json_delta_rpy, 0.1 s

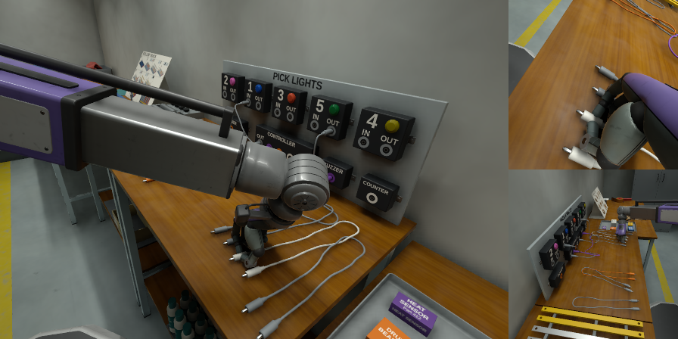R 477 -357 -5, -24 -11 -96, 25 95 -17, 0, tips 18 37 104, 20 56 102, 7 33 79, -8 30 73, -16 31 63. Base. Camera 232 -633 390, 61 65 -46, 75 -66 6

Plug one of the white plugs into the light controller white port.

{"arm": {"middle": {"middle_x": 0.0, "middle_y": -0.3, "middle_z": -1.3}, "ring": {"ring_x": 0.1, "ring_y": -0.3, "ring_z": -1.1}, "little": {"little_x": -0.2, "little_y": -0.1, "little_z": -1.4}}}
